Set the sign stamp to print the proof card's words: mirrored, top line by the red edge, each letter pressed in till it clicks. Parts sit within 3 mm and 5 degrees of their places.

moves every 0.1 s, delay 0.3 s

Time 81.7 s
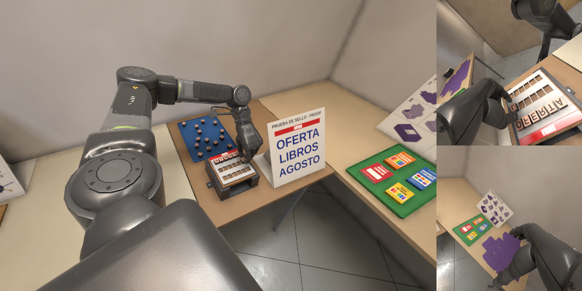C546 R642491271500600500579500561096t515488623i521606624m504606625r487607622l472604602e598496204 L524626357500600500458500591012t515472624i515435625m506455563r490457557l478458552e448556356 E552547

L466499535500464500500m500500502r500500502l500500502
L459499543500457499500m500500502r500500502
L457498546500453499500m500500502l501500501
L455498548500450500500m500500502r500500502l501500501
L455499547500450501500m500500502
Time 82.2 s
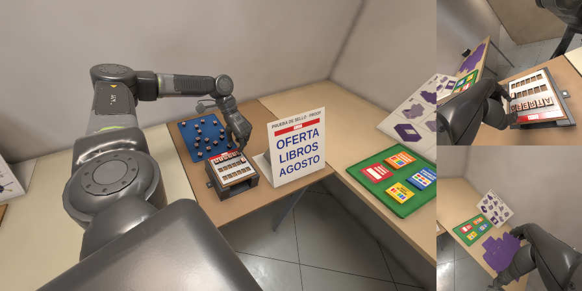C546 R642491271500600500579500561096t515488623i521606624m504606625r487607622l472604602e598496204 L515620367499600500428500569014t515474624i515433625m506457571r490459564l478460558e434552351 E552547

L455499547501451500500
L455499548501451500500l500501501
L455500548501451500500
L456502548501451501500e491498493
L456508548501451501500
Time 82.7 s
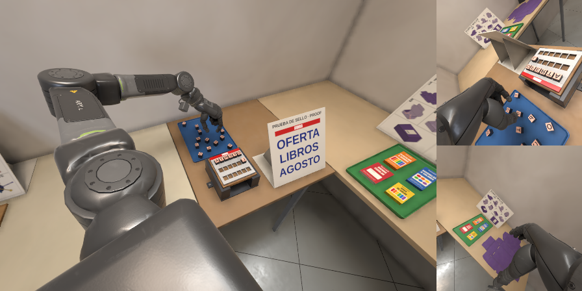C546 R642491271500600500579500561096t515488623i521606624m504606625r487607622l472604602e599496204 L492620392500600499400500490014t515474624i515433625m506457574r490459566l479460559e417550340 E552547

L457517549501451500500
L460528545500454500500
L464535540500459501500
L472536531501468501500
L481532522501477501500
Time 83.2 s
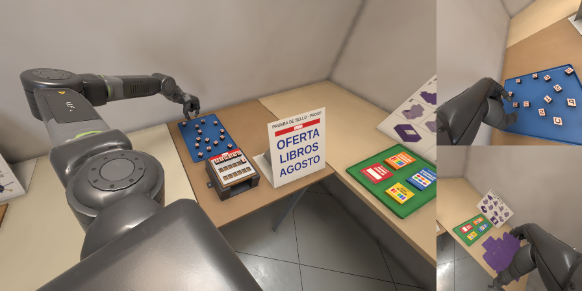C546 R642491271500600500579500561096t515488623i521606624m504606625r487607622l472604602e599496204 L469624417500600499443500418014t515474624i515433625m506457574r490459566l478461560e414548337 E552547

L490524512501486501500
L496515504
L499507500
L500501499500500501500
L501499499
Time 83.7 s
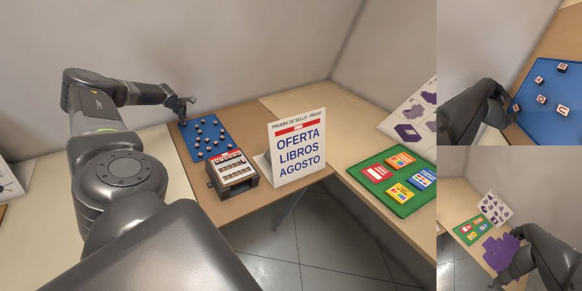C546 R642491271500600500579500561096t515488623i521606624m504606625r487607622l472604602e599496204 L456639431501600500490500401014t515474624i515433625m506457574r490459566l478461560e424553345 E552547

hold
hold
hold
hold
hold
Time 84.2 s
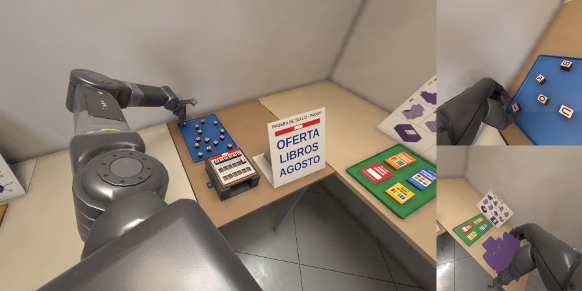C546 R642491271500600500579500561096t515488623i521606624m504606625r487607622l472604602e599496204 L456642432500600500492500400014t515474624i515433625m506457574r490459566l478461560e425554346 E552547

L501501498
L502505498
L501507498
L501507499t500497500i500503500
L500505499t500495500i500505500
Lt500495500i500505500
L500500498t500495500i500505500
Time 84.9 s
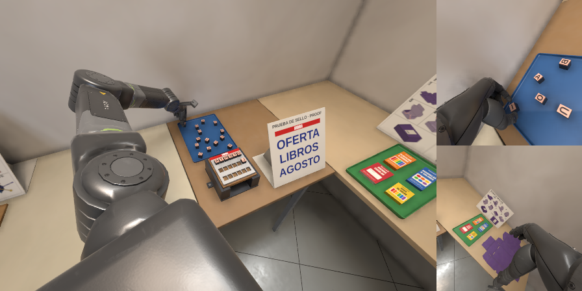C546 R642491271500600500579500561096t515488623i521606624m504606625r487607622l472604602e599496204 L456644432500600500492500400014t515474624i515433625m506457574r490459566l478461560e426554347 E552547

Lt500499500i500502500
Lt501494498i501507498m500499499r500500499l501499499
L500498499t501489497i502512496m500500497r500500497l501500497
L500494499t501486496i502514495m500500497l501500497
L501487498t501487496m500500497r500500497l501500497
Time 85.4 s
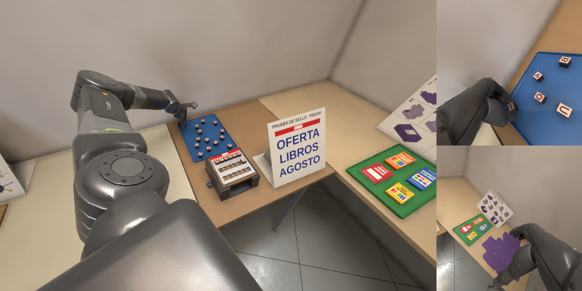C546 R642491271500600500579500561096t515488623i521606624m504606625r487607622l472604602e599496204 L456646432500600500492500400006t515469625i515438626m506457574r490459566l478461560e427555347 E552547

L503472496500499500500t501486496i502514496m500500497r500500497l501500497
L506458492500498500500m500500497r500500497
L514449481500497499500m500500497r500500497l500500498
L523449470500495500500
L534460458500493500500t501487496i502513495m500500497r500499497l500499498
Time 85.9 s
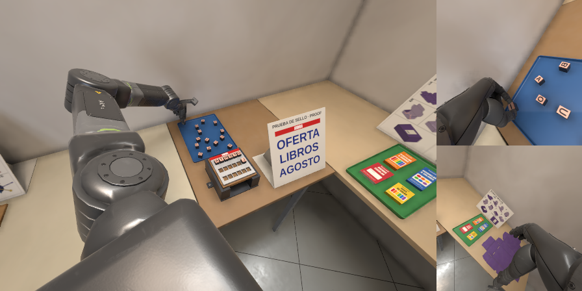C546 R642491271500600500579500561096t515488623i521606624m504606625r487607622l472604602e599496204 L457639431500600500493500400004t515467624i515440625m506456569r490460562l479461555e425553345 E552547

L542473450500491500500e489499492
L547487444499490500500t501488496i502512496m500500497r500499498l500499498
L548495443499489500500t501487496m500499498r500499498
L548500443499490500500t501486496i502513496m500499498l500499499
L550501442499490500500r499499499
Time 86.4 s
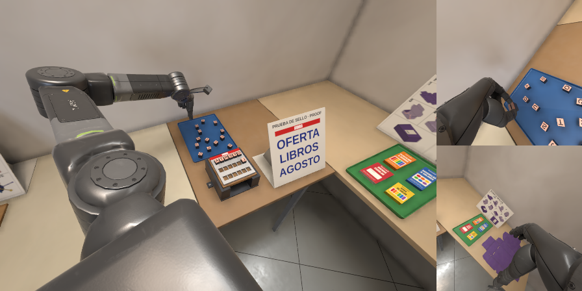C546 R642491271500600500579500561096t515488623i521606624m504606625r487607622l472604602e599496204 L472619413500600501505501400004t515467624i516440625m507456565r490459558l479460552e415548338 E552547

L550501441499490500500i502514495r499499499l500499499
L549501440499489500500
L548501442499489500500e548512528
L548501443499490501500e558513528
L544502447499491501500e561512524
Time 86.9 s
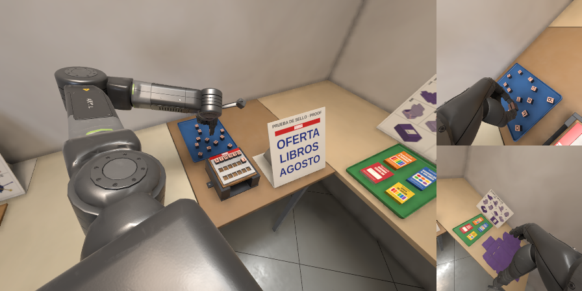C546 R642491271500600500579500561096t515488623i521606624m504606625r487607622l472604602e598496204 L496618384500600501523501403005t515467624i515439625m507455563r490458556l478458551e423551345 E552547

L538504453499492501500
L528505465499494500500
L518507477499496500500
L508506488
L503504494
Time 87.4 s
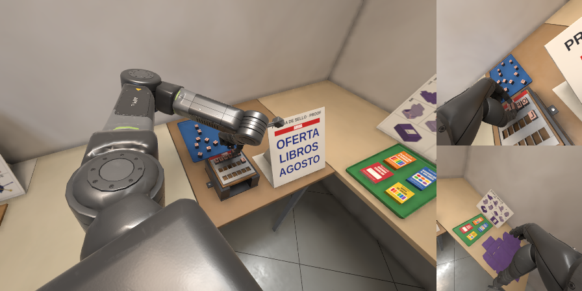C546 R642491271500600500579500561096t515488623i521606624m504606625r487607622l472604602e598496204 L515619361500600501537501407005t515467624i515440625m507455563r490458556l478458551e450557357 E552547

hold
L500500499
hold
hold
hold
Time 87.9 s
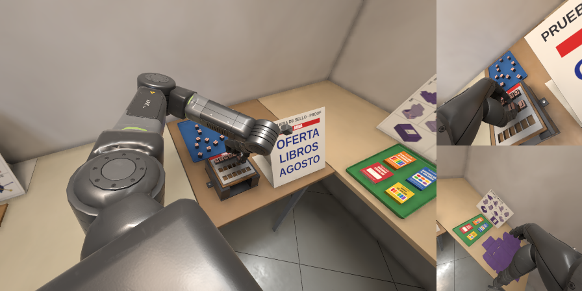C546 R641491271500600500579500561096t515488623i521606624m504606625r487607622l472604602e598496204 L520622355500600500541500409005t515467624i515440625m507455563r490458556l478458551e458561358 E552547

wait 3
L499502499500498500500
L499505500500497500500
L499506500501497500500
L499506500
L499505499
